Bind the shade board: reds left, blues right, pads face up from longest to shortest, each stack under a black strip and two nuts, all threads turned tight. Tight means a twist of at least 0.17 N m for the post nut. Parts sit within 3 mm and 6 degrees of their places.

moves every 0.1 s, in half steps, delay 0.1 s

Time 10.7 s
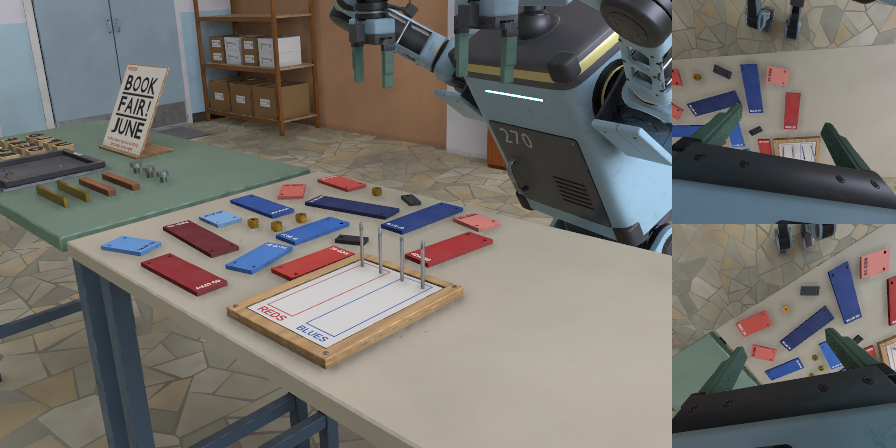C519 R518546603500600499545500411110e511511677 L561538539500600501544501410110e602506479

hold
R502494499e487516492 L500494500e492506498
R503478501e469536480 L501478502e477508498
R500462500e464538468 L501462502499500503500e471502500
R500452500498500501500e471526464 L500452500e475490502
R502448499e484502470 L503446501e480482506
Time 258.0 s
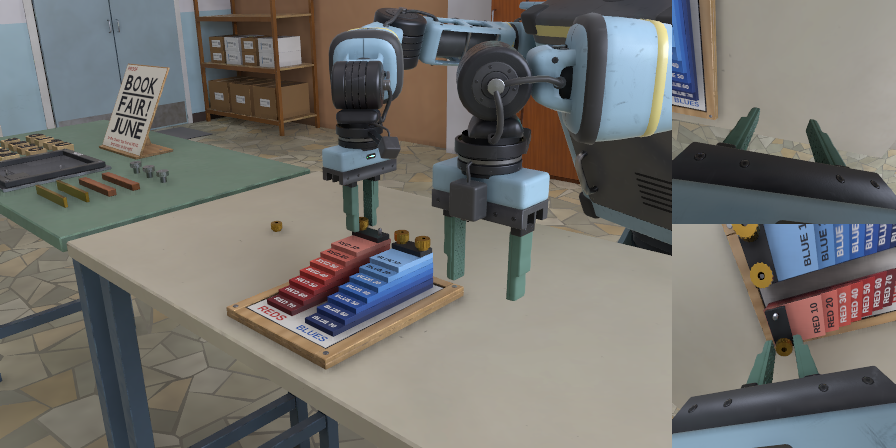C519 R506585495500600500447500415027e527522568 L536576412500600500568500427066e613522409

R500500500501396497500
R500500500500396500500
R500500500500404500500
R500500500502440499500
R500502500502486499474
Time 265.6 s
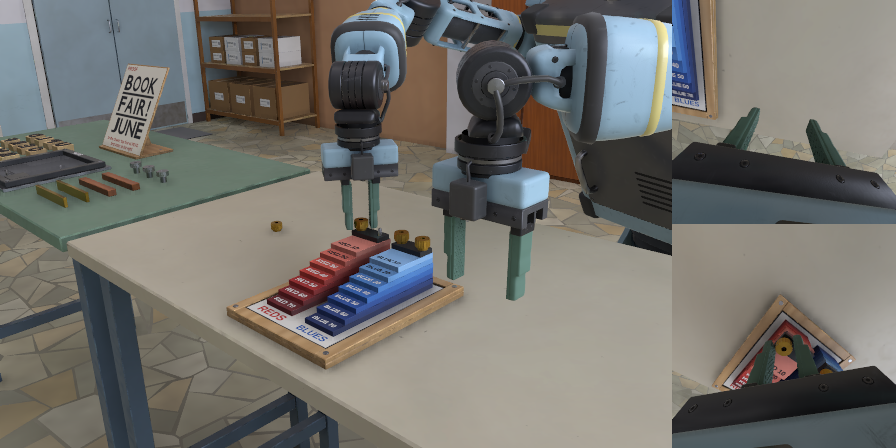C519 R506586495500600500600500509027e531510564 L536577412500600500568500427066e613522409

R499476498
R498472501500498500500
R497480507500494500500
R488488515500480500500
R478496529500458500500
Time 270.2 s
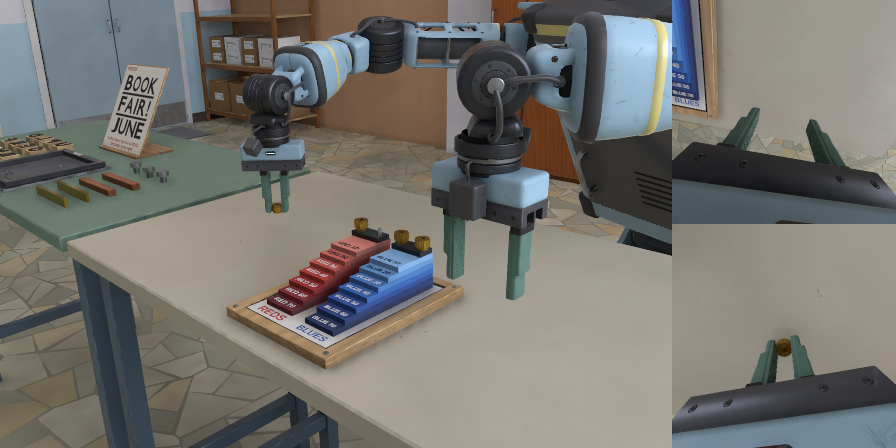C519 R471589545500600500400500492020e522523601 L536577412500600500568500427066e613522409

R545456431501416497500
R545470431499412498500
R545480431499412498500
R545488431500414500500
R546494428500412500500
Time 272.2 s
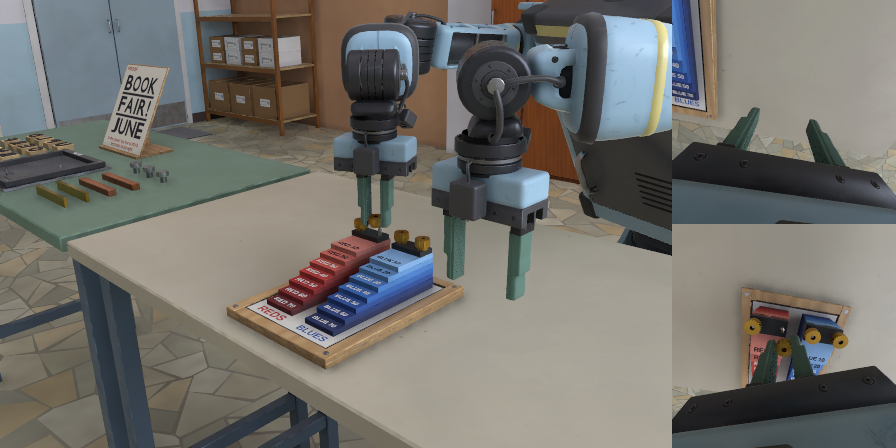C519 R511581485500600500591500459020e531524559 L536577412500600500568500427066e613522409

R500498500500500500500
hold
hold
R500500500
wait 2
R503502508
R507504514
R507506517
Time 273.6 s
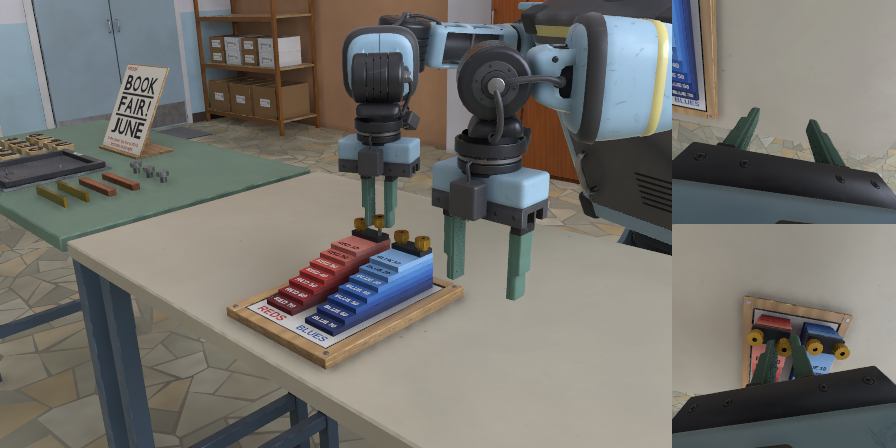C519 R513583488500600500591500460020e529524563 L536577412500600500568500427066e613522409

R500508500
R500510500
R500510500
R500512500
hold
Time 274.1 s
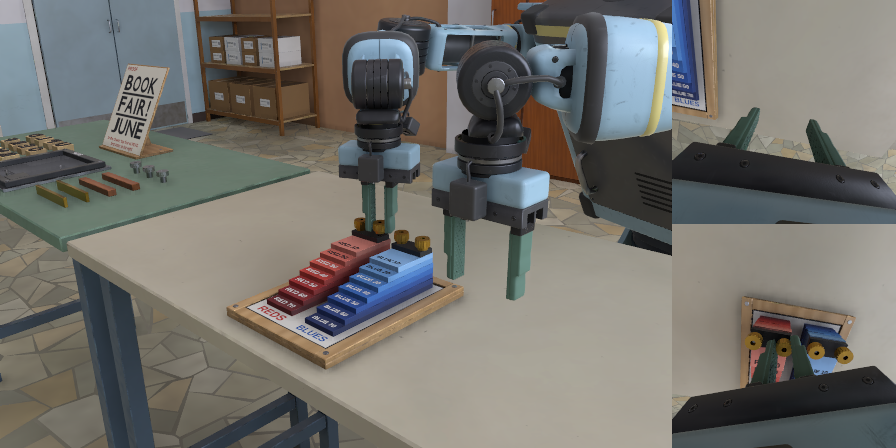C519 R513585488500600500591500459020e529525563 L536577412500600500568500427066e613522409

hold
hold
R500504500500544500500e502492499
R500504500498590501500
R502504499498608501500
R502504499500610500500
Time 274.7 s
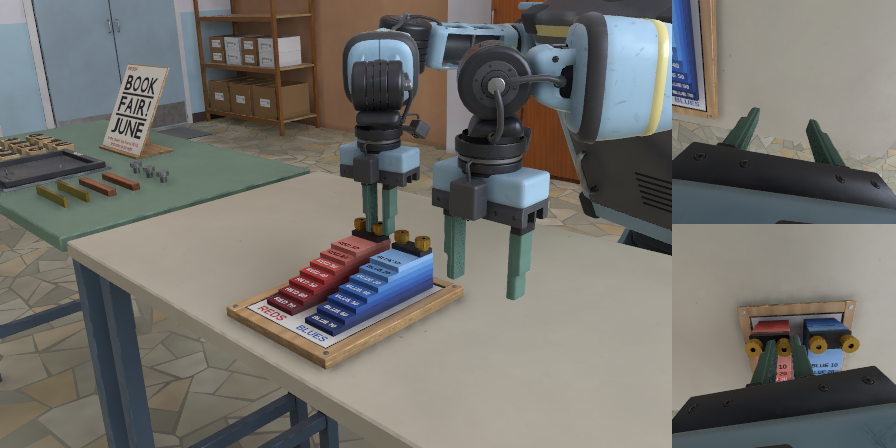C519 R513585488500600500558500418020e529524563 L536577412500600500568500427066e613522409

R502504499500608500500
R502504499499610503500
R499504498499610503500e504488495
R499504498500610500500
R499504498498610501500
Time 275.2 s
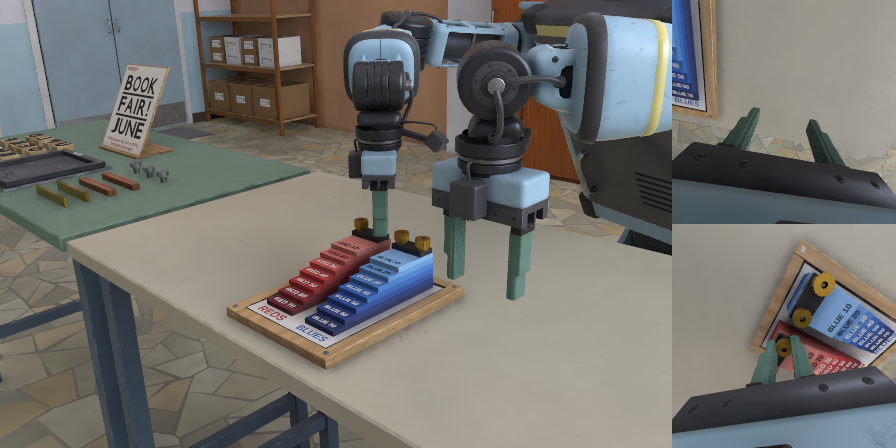C519 R513585488500600500460500408020e530522562 L537576412500600500568500427066e613522409

R499504498498608501500
R499504498498608501500
R499504498499608503500e504488495
R497504499499608503500
R497504499498610501500
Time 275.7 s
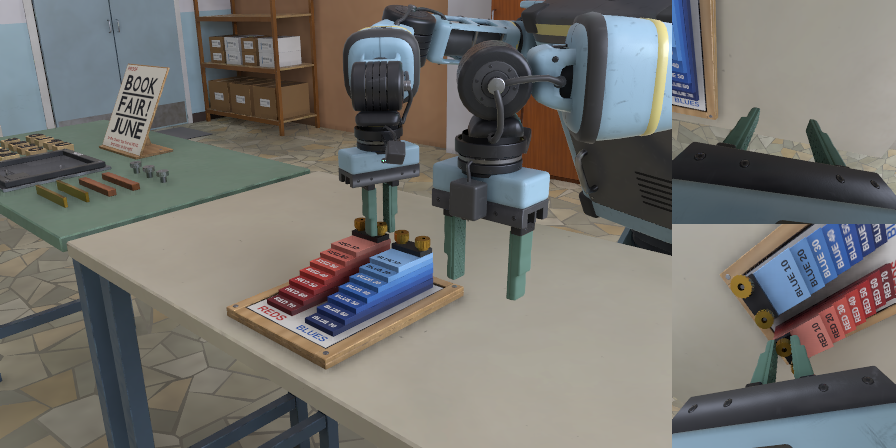C519 R513585488500600500401500487020e530519561 L536577412500600500568500427066e613522409

R497504499498608501500
R497504499499608503500
R497504499499610503500e506484494
R497504499499608503500
R497504502499608503500
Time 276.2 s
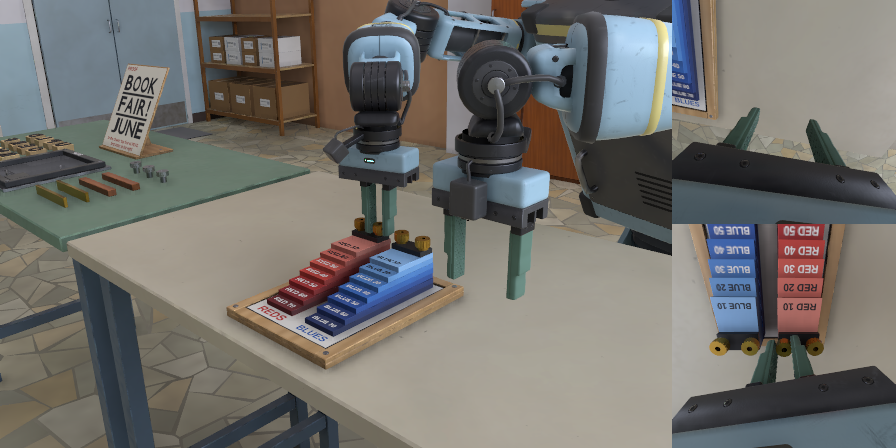C519 R513585488500600500430500572020e531516561 L537577412500600500568500427066e613522409

R497502502499608503500
R498502501499608503500
R498502501499608503500e507482493
R498502501501608502500
R498502501500608500500
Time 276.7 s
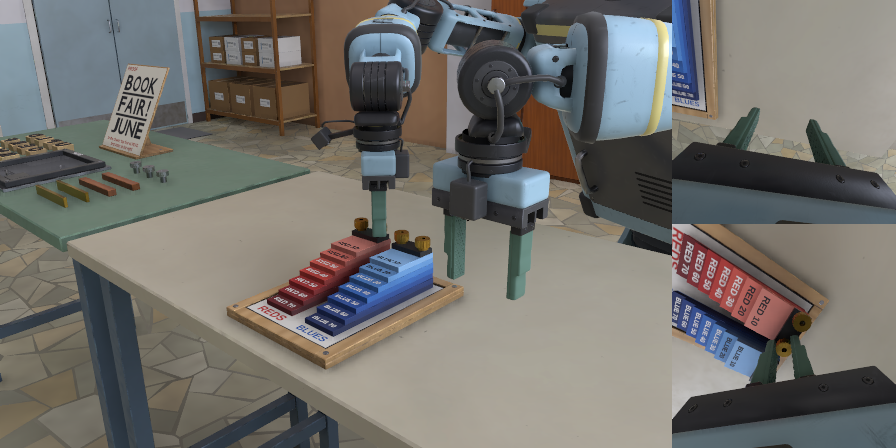C519 R512586488500600500535500594020e533513560 L537577412500600500568500427066e613522409

R498502501498610501500
R498502501499610503500
R498502501499608503500e513480491
R498502501498600501500
R498502501500564500500
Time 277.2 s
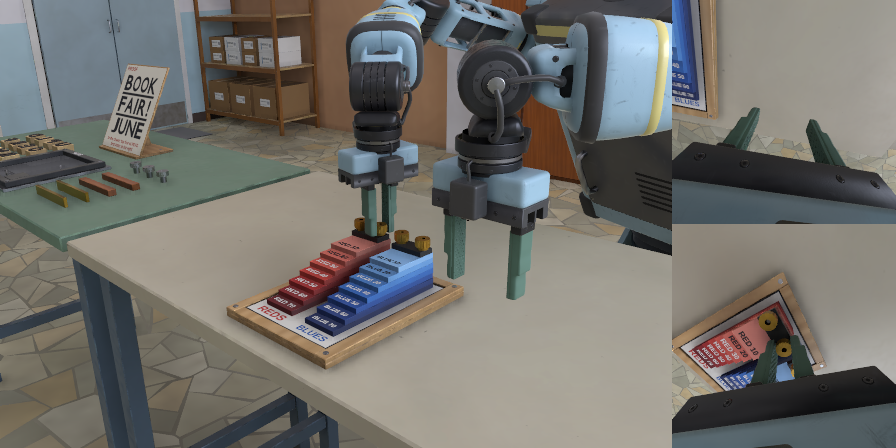C519 R513586488500600500598500520020e535508558 L537577412500600500568500427066e613523409

R498502501501522502500
hold
hold
R498502501500456500510
R498502501500412500507
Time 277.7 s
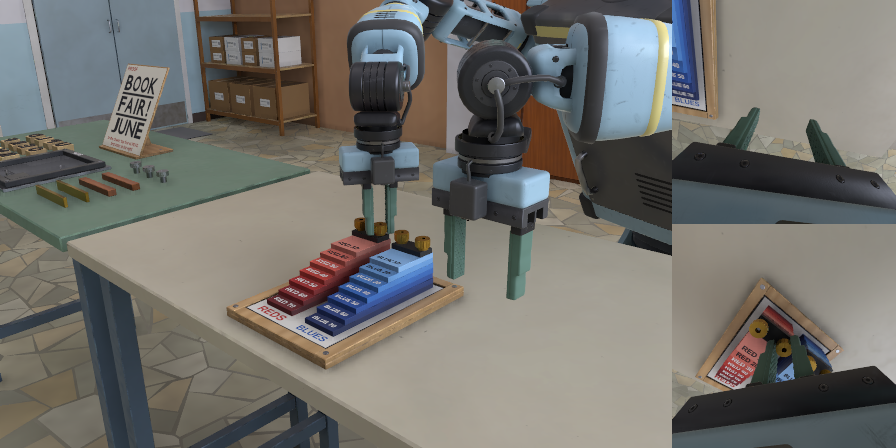C519 R513586488500600500597500523022e535508558 L536577412500600500568500427066e613523409

R497502499500398500500
R499500498502396499500
R501500497502396499500
R502500499500398500500
R500500500500398500500
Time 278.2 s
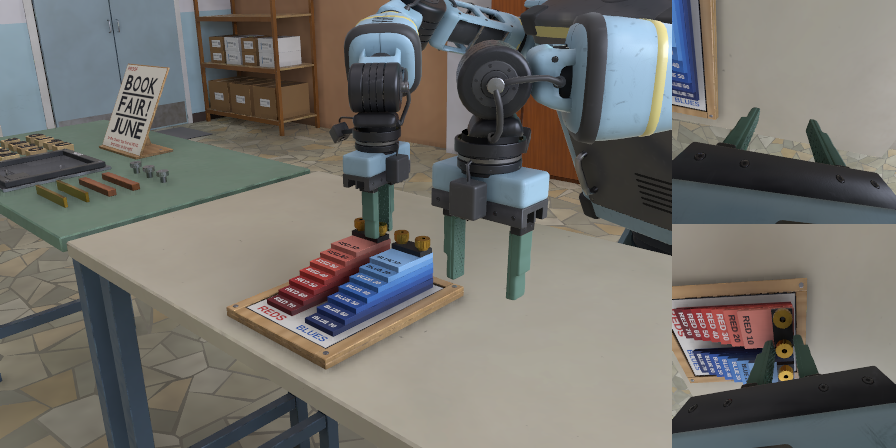C519 R512586488500600500535500594027e532513560 L536577412500600500568500427066e613523409

R500502500502396499500
R499500498502398499500e499508498
R502500499500398500500
R502500499500396500500
R500502500502396499500
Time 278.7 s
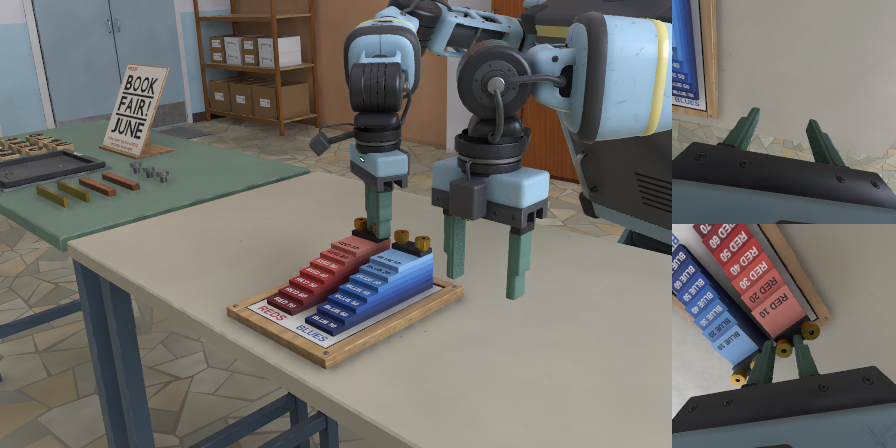C519 R513586488499600500441500581027e531516561 L536577412500600500568500427066e613523409

R500500500501398497500
R502500499501398497500
R502500499500396500500
R500502500500396500500
R500502500502396499500
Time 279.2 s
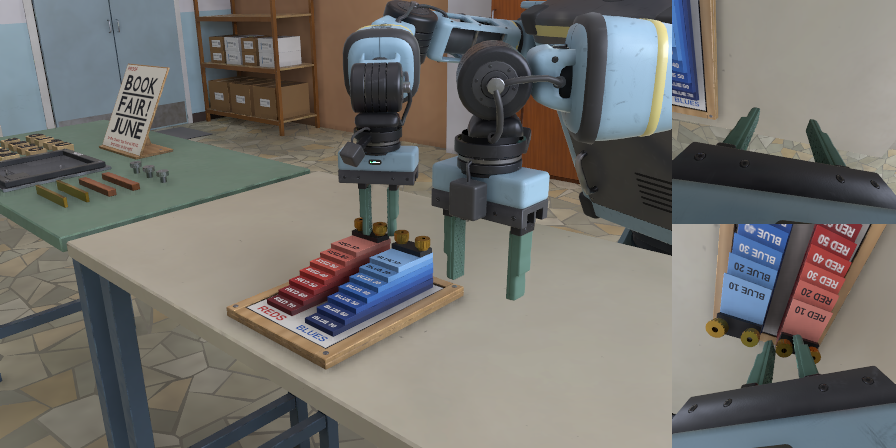C519 R513586488500600500400500506027e530520562 L536577412500600500568500427066e613522409

R500500500502398499500e500504500
R500500500502398499500
R501500502502396499500
R501502502501396497500
R500500500499404498500
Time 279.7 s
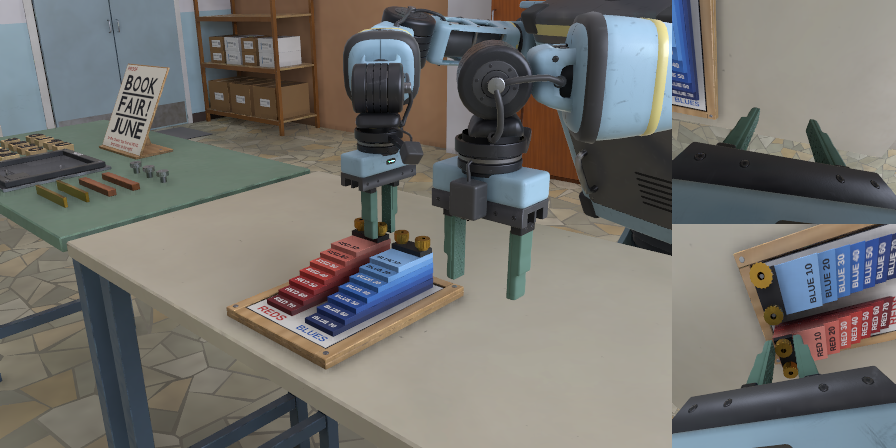C519 R513586488500600501439500420027e529522562 L536577412500600500568500427066e613522409

R500500500500440500500
R500500500500486500473
R500500500500542500500
R500500500500586500500
R500500500500604500500e504486495
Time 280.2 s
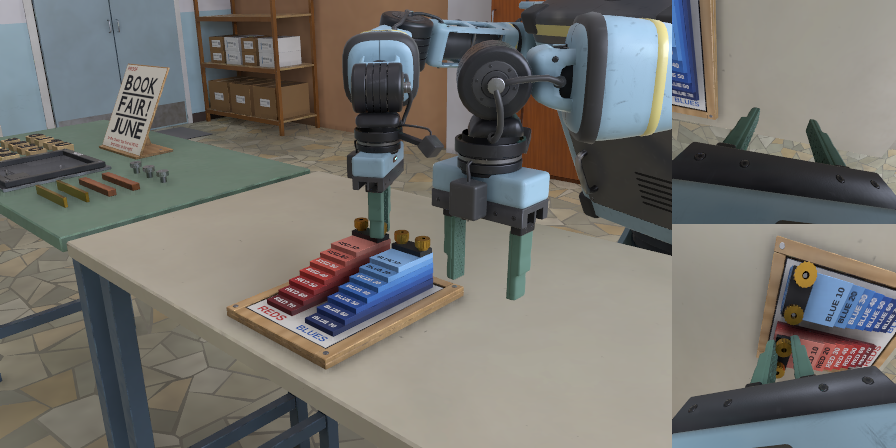C519 R513586488500600500450500413020e529522562 L536577412500600500568500427066e613522409

R500500500498606501500
R500500500499606503500
R500500500501606502500
R500500500499606503500
R500500500499606503500
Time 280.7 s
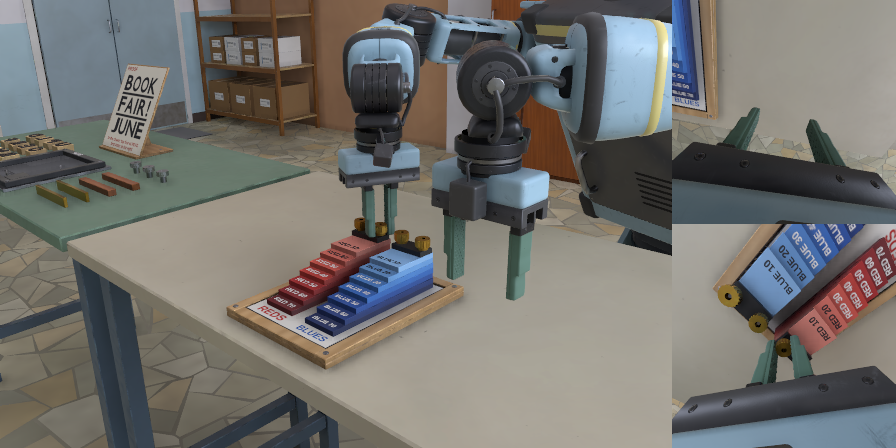C519 R513586488500600500400500506020e530520562 L536577412500600500568500427066e613522409

R500500500498606501500e504484495
R500500500499606503500
R500500500499606503500
R500500500499608503500
R500500500500606500500
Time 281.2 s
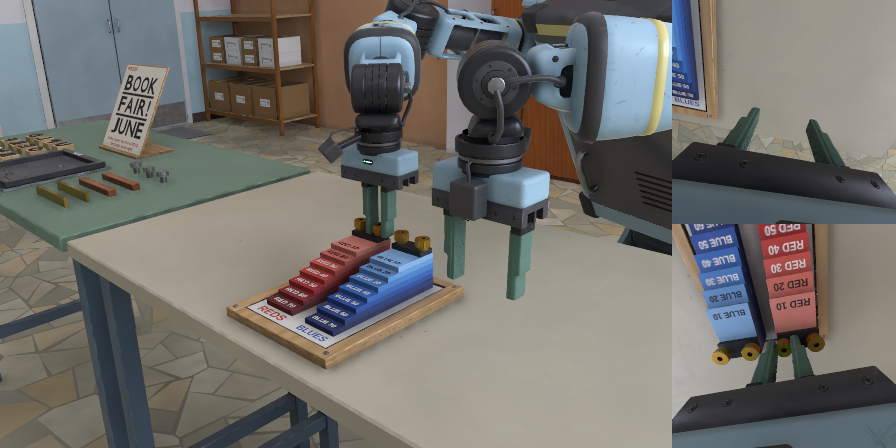C519 R513586488500600500443500582020e531516561 L536577412500600500568500427066e613522409

R500500500500606500500
R500500500499606503500
R500500500499606503500e508480494
R500500500498606501500
R500500500498606501500
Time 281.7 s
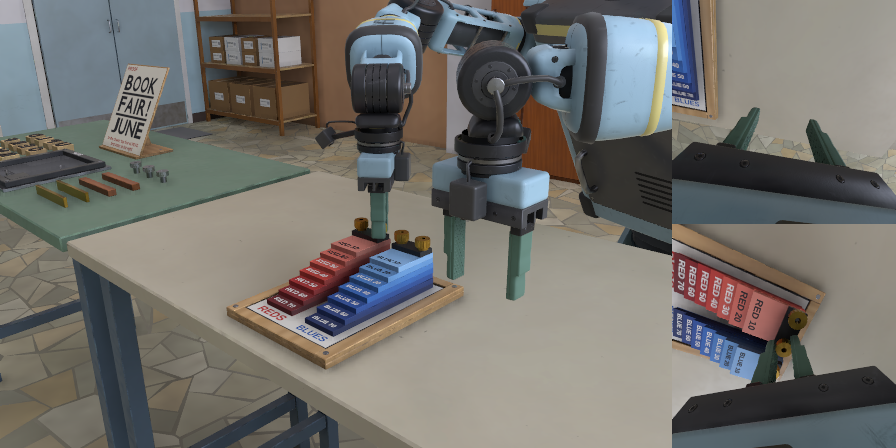C519 R513586488500600500548500588019e533512560 L536577412500600500568500427066e613522409

R500500500498608501500
R500500500498606501500
R500500500498606501500
R500500500500598500500e514480486
R500500500500562500500
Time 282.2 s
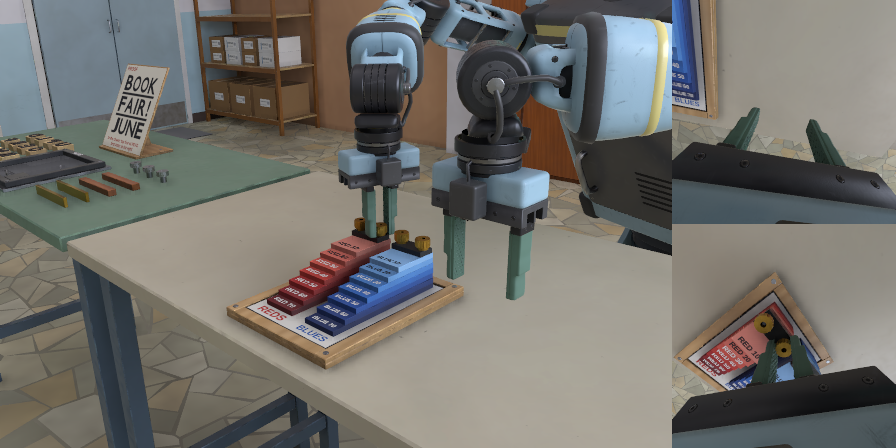C519 R513586488500600500599500516019e535508557 L536577412500600500568500427066e613522409

hold
hold
hold
R500500500501456502510
R500500500500410500508
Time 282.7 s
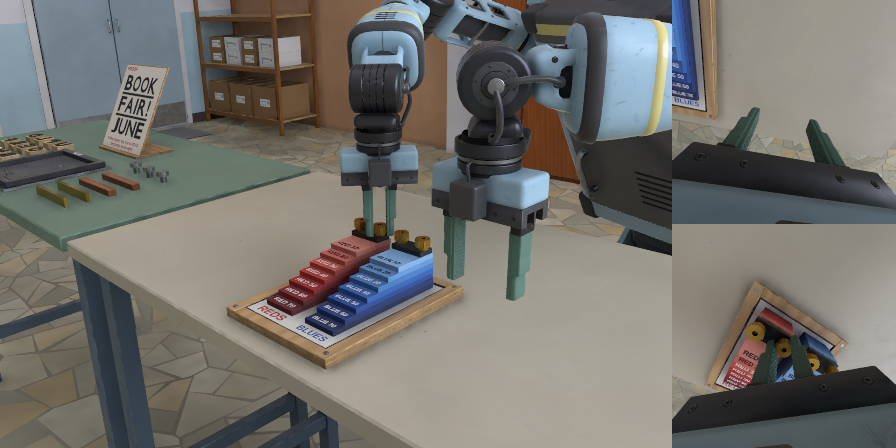C519 R513586488500600500599500511023e535508557 L536577412500600500568500427066e613522409

R500500500502394499500
R499500498502394499500
R500500500500394500500
R498500501500394500500
R500500500502394499500
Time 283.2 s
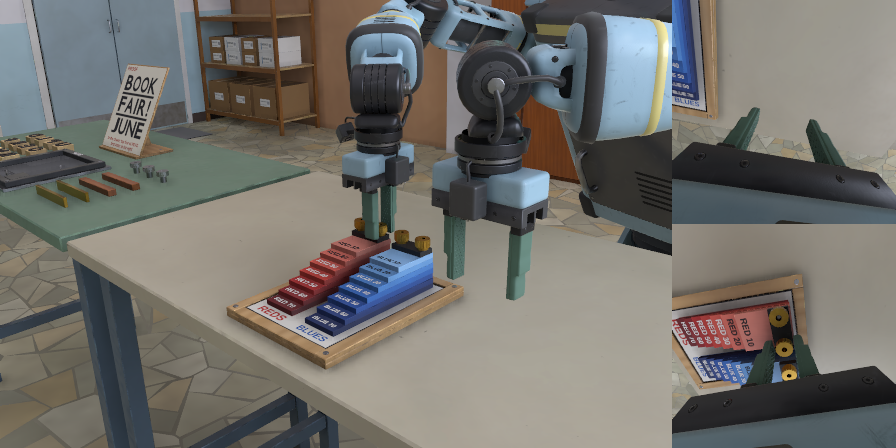C519 R513586488500600500552500585027e533512560 L536577412500600500568500427066e613522409

R500500500502396499500
R500500500502396499500
R500500500501394497500
R500500500499394498500
R500500500500392500500
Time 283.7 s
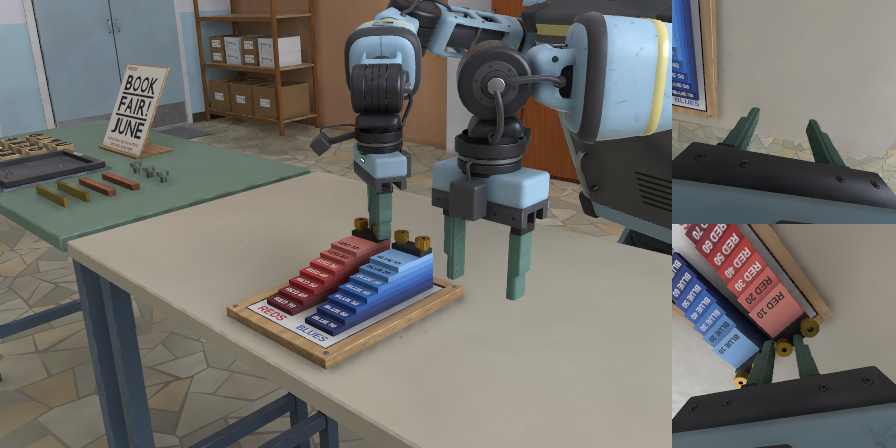C519 R513586488500600500457500590027e531517561 L536577412500600500568500427066e613522409

R500500500502394499500
R500500500502396499500
R500502500500394500500
R500500500500394500500e497504499
R500500500502394499500
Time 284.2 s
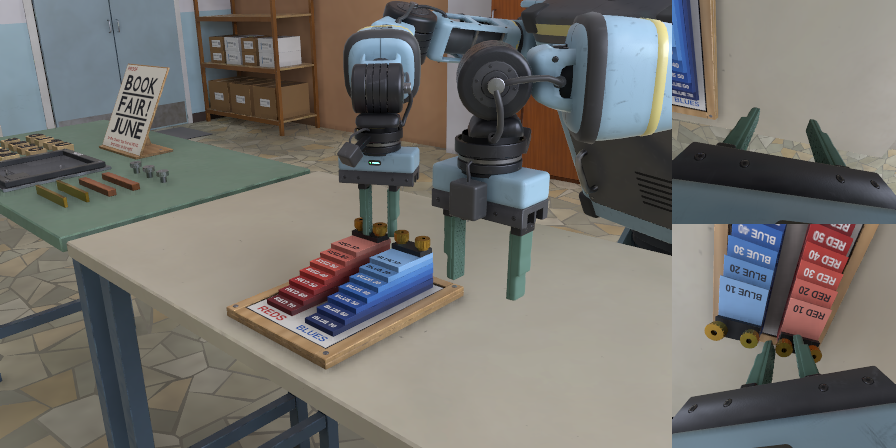C519 R513586488499600500401499511027e530520562 L536577412500600500568500427066e613522409

R502498499501394497500
R500500500501394497500
R498502501502394499500
R500500500502394499500
R502500499500394500500
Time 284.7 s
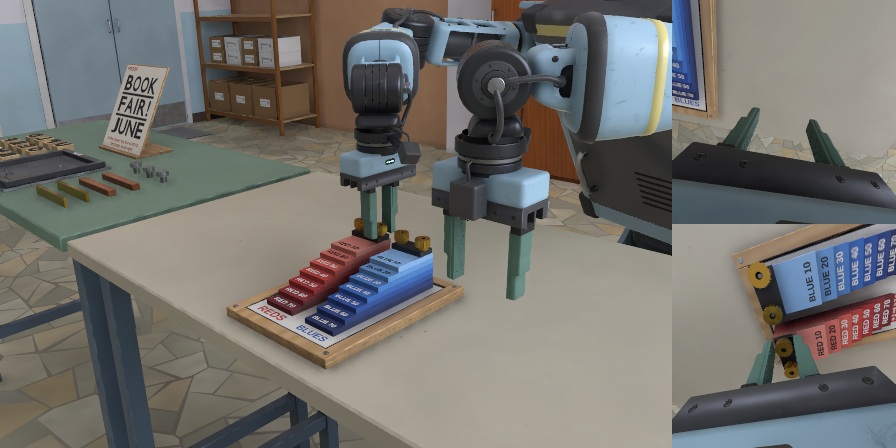C519 R513586488500600500437500422027e529522562 L536577412500600500568500427066e613522409

R502500499499394498500
R500500500502402499500
R498500501502438499500
R500500500500484500473
R500500500500544500500e502492499
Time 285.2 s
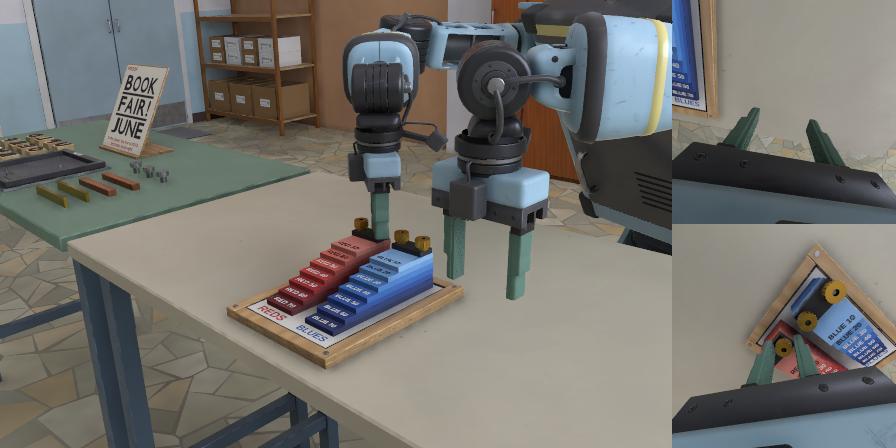C519 R513586488500600500510500400027e529524563 L536577412500600500568500427066e613522409

R500500500500588500500
R500500500498606501500
R500500500499610503500
R500500500499610503500e503486498
R500500500498610501500
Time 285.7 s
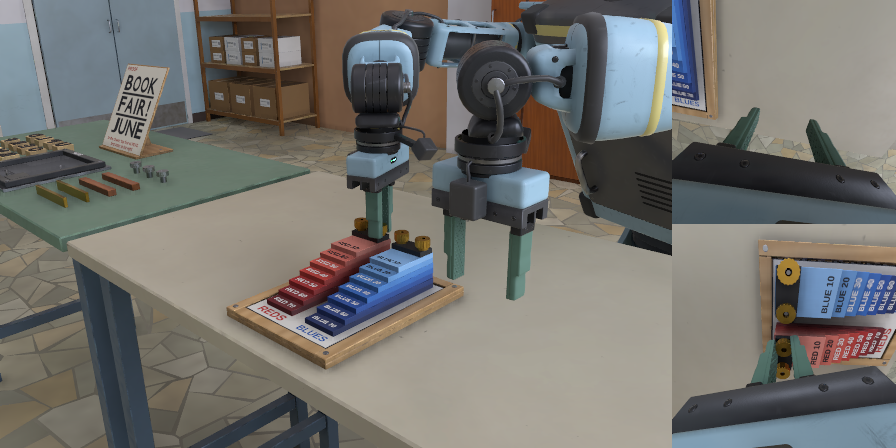C519 R513586488500600500431500427019e529522562 L536577412500600500568500427066e613522409

R500500500498610501500
R500500500498610501500
R500500500499610503500
R500500500499610503500e504484492
R500500500499610503500
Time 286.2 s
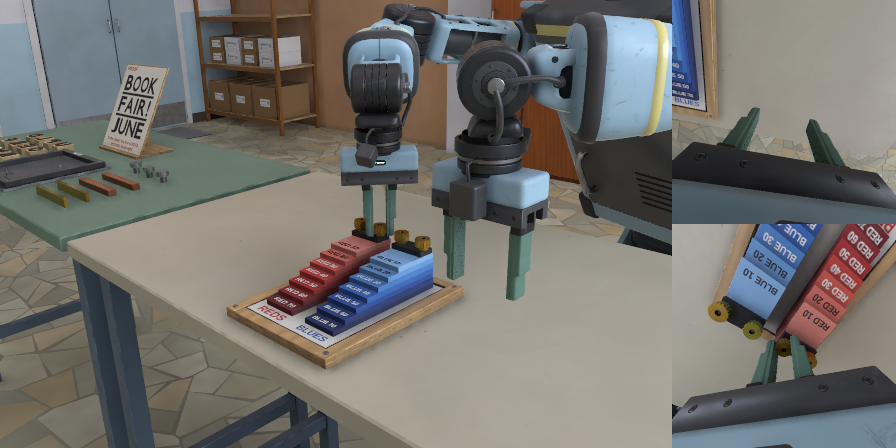C519 R513586488500600500403500523019e530519562 L536577412500600500568500427066e613522409

R500500500499608503500
R500500500500610500500
R500500500500610500500
R500500500499610503500e506484491
R500500500499610503500
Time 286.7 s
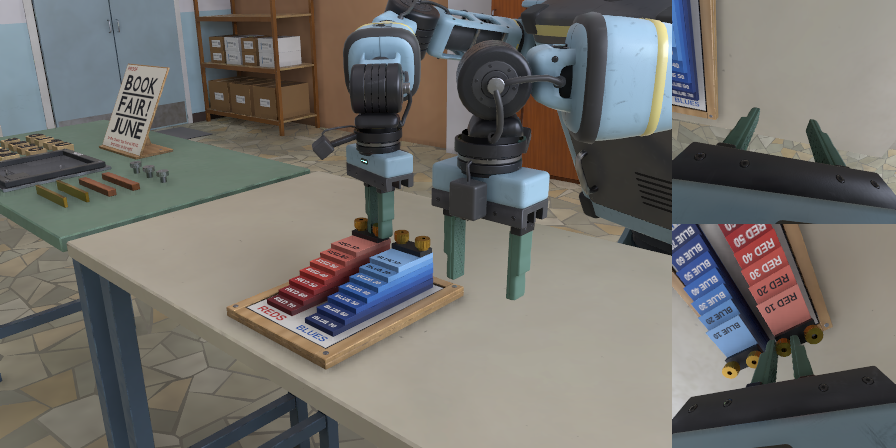C519 R513586488500600500481500598019e531515561 L536577412500600500568500427066e613522409

R500500500500610500500
R500500500500610500500
R500500500498608501500e507482493
R500500500498608501500
R500500500499610503500
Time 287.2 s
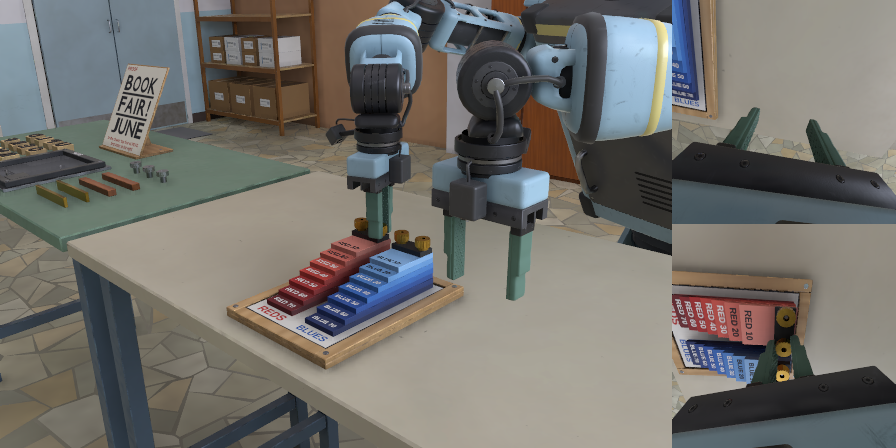C519 R513586488500600500567500574019e533511559 L536577412500600500568500427066e613522409

R500498500501602502500
R500498500500564500500
hold
hold
hold
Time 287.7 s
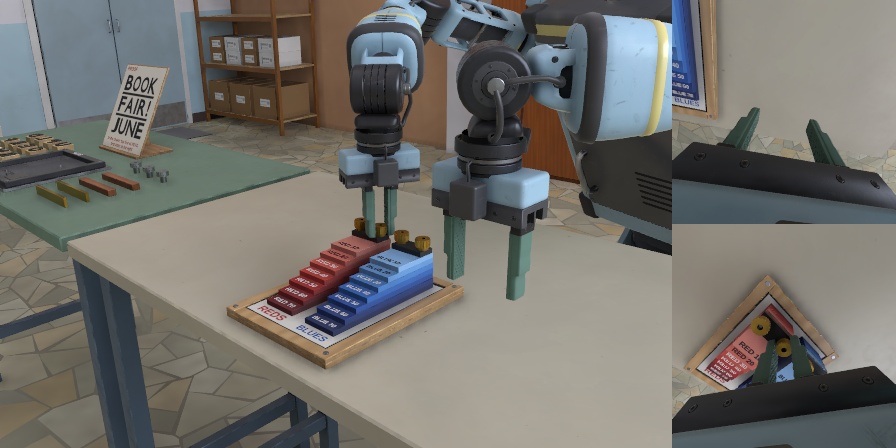C519 R513586488500600500597500523019e534510558 L536577412500600500568500427066e613522409

hold
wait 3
R500496500500456500510
R500496500500412500508
R498498501500398500500
R500502500502396499500
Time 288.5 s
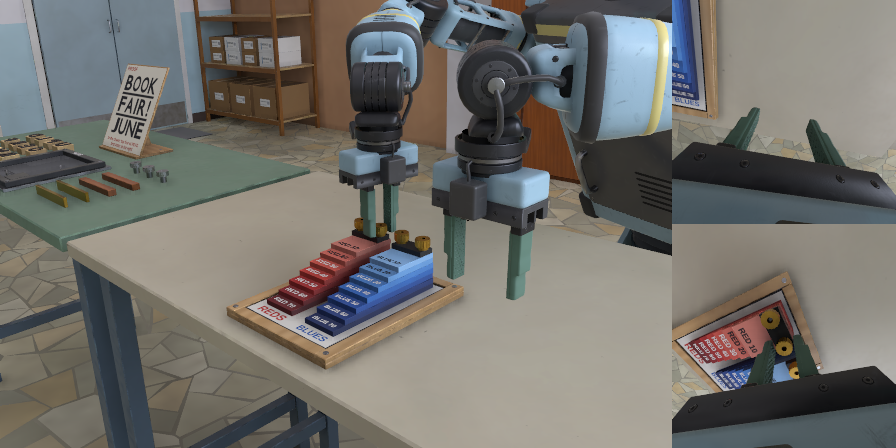C519 R513586488500600500573500568027e533512560 L536577412500600500568500427066e613522409

R502502499502394499500e496512501
R500502500502394499500
R500500500502396499500
R500500500501396497500
R498500501500394500500
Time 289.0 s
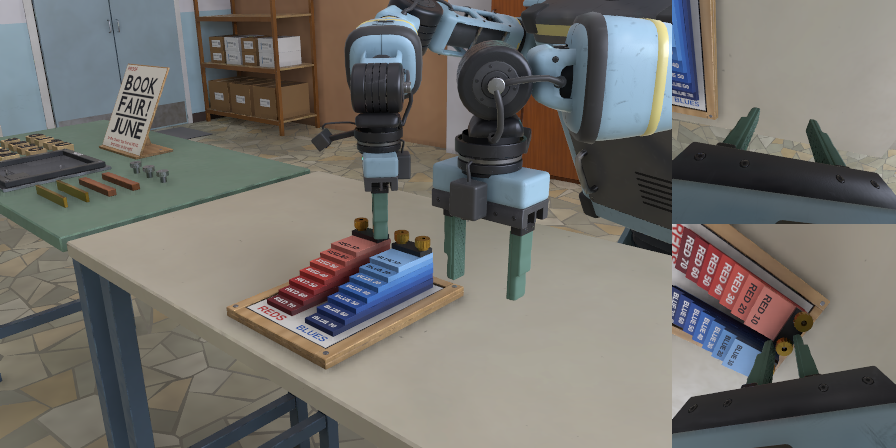C519 R513586488500600500472500596027e531516560 L536577412500600500568500427066e613522409

R500500500500394500500
R502500499502396499500
R500500500502396499500
R500500500501394497500
R500500500501394497500e498506501
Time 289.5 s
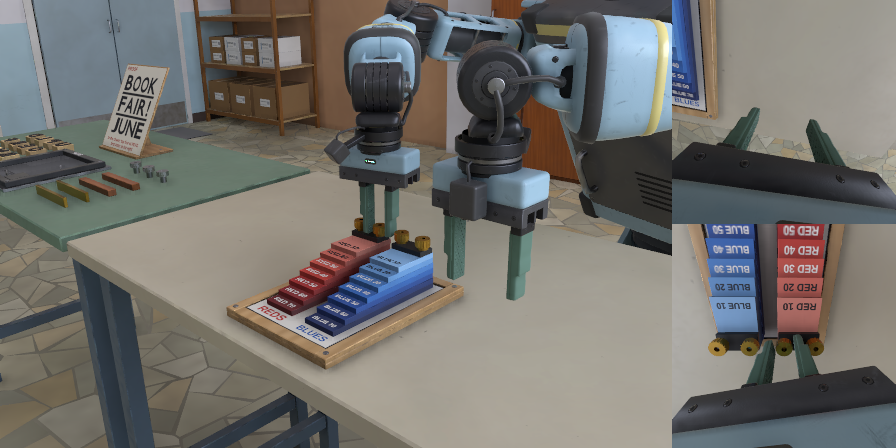C519 R513586488500600500407500537027e530519561 L536577412500600500568500427066e613522409

R500500500500396500500
R500500500500394500500
R500500500502394499500
R500500500502396499500
R500500500501396497500
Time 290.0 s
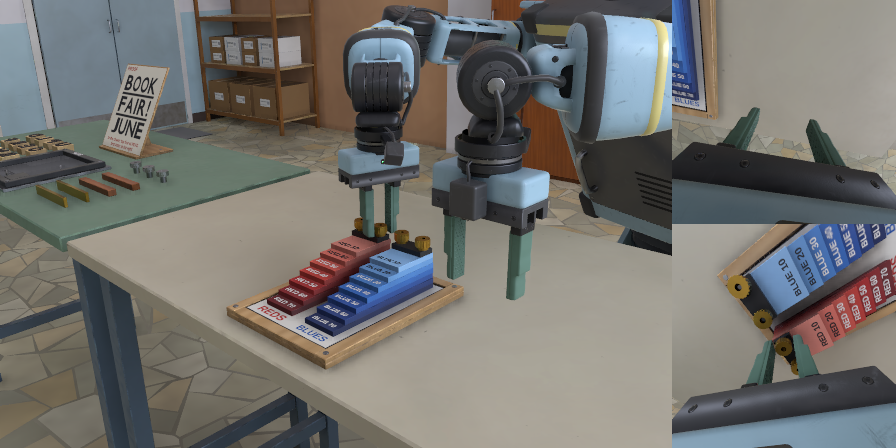C519 R513586488499600500418500443027e530521562 L536577412500600500568500427066e613522409

R500500500501394497500
R500500500500394500500
R502500499500396500500
R500500500502394499500
R500500500502402499500e500502500
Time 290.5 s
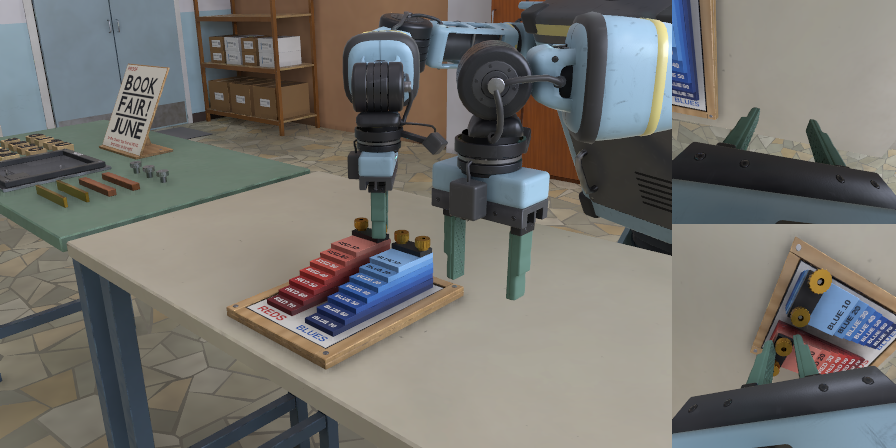C519 R513586488500600500514500401027e529524563 L536577412500600500568500427066e613522409

R500500500500440500500
R500500500500486500473
R500500500500542500500
R500500500500588500500
R500500500498606501500
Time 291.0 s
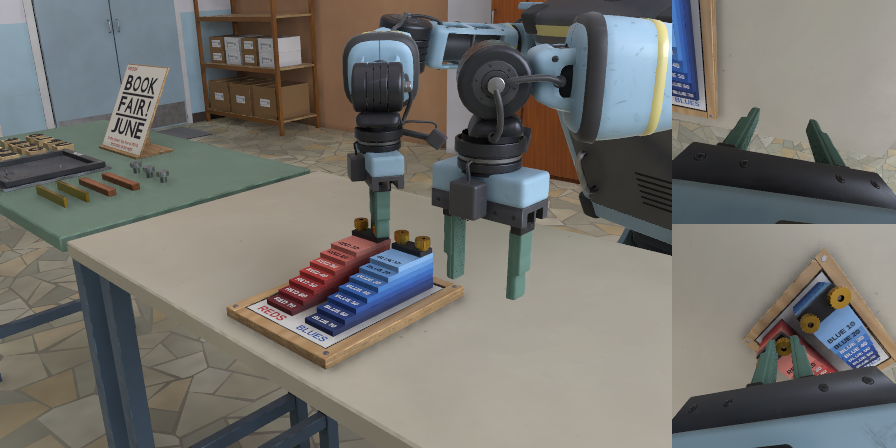C519 R513586488500600500498500400019e529524563 L536577412500600500568500427066e613522409

R500500500498610501500e502488499
R500500500498610501500
R500500500499610503500
R500500500499610503500
R500500500498610501500
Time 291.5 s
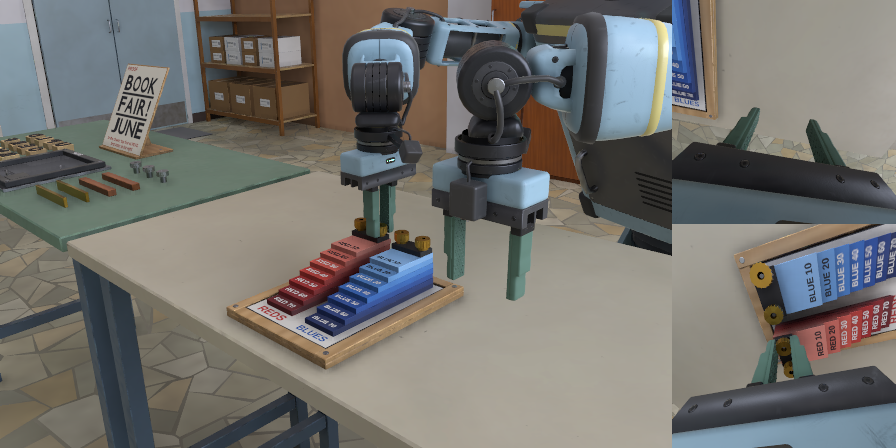C519 R513586488500600500408500461019e530521562 L536577412500600500568500427066e613522409

R500500500498610501500e502486496
R500500500499610503500
R500500500499610503500
R500500500499610503500
R500500500499610503500
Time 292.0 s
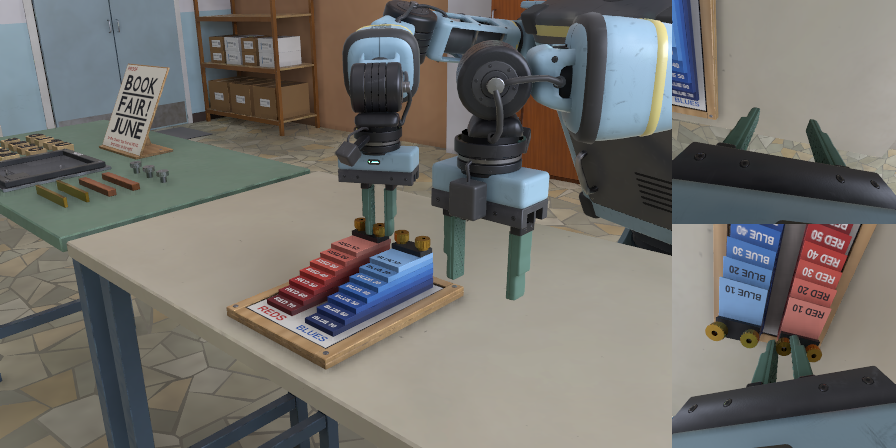C519 R513586488500600500420500560019e530518561 L536577412500600500568500427066e613522409

R500500500499610503500
R500500500499610503500e506482498
R500500500499610503500
R500500500499610503500
R500500500499610503500
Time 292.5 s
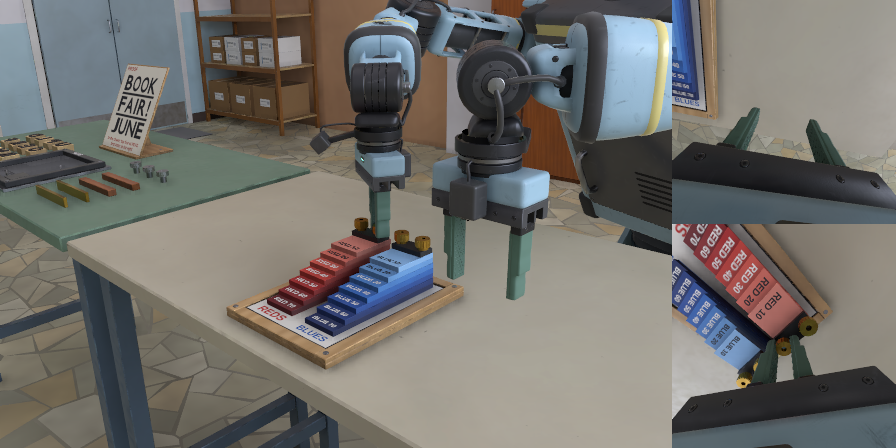C519 R513586488500600500501500600019e531515561 L536577412500600500568500427066e613522409

R500500500501610502500e509484492
R500500500500610500500
R500500500498612501500
R500500500499604503500
R500500500499566503500
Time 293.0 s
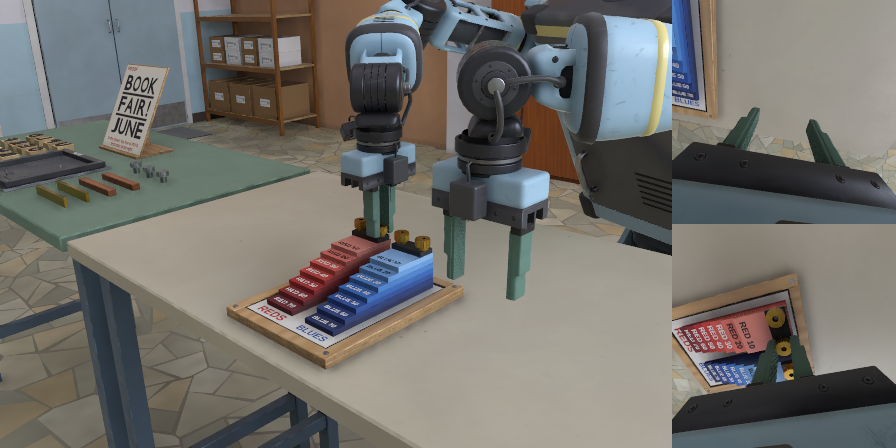C519 R513586488500600500585500552019e533511559 L536577412500600500568500427066e613522409

R500500500500524500500
hold
R498500501500502500500
hold
R500500500500500500510
R500500500500500500508
